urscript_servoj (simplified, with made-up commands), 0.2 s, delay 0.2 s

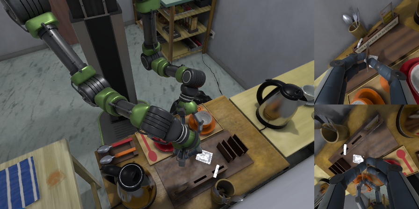R joints -29 40 74 28 -73 149, 648 169 212, 4 16 -99, -45 -88 -16, 0, tips 0 -9 145, 12 8 146, -12 8 146. L joints 14 -5 122 33 -97 33, 553 256 147, 80 4 -59, -36 -77 -54, 2, tips 0 12 144, 12 -9 146, -12 -5 145. Torso joints 576. Base. Camera 871 -9 865, -58 18 -80, 33 94 -3
right: servoj([-0.5071, 0.7020, 1.2912, 0.4836, -1.2671, 2.5958])
right: rq_move(255)
right: set_thumb([0.000, -0.009, 0.145])
right: set_index([0.012, 0.008, 0.146])
right: set_middle([-0.012, 0.008, 0.146])
left: servoj([0.2435, -0.0952, 2.1258, 0.5721, -1.6868, 0.5778])
left: rq_move(251)
left: set_thumb([0.000, 0.012, 0.144])
left: set_index([0.012, -0.009, 0.146])
left: set_middle([-0.012, -0.005, 0.145])
set_torso([0.576])
set_base([0.000, 0.000, 0.0000])

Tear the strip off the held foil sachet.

right: servoj([-0.5129, 0.7023, 1.2216, 0.4581, -1.1454, 2.6143])
right: set_thumb([0.000, -0.006, 0.144])
right: set_index([0.012, 0.005, 0.145])
right: set_middle([-0.012, 0.006, 0.145])
left: servoj([0.2051, -0.2076, 2.2774, -0.0358, -1.8428, 0.4170])
left: rq_move(255)
left: set_thumb([0.000, 0.008, 0.143])
left: set_index([0.012, -0.007, 0.145])
left: set_middle([-0.012, -0.001, 0.143])
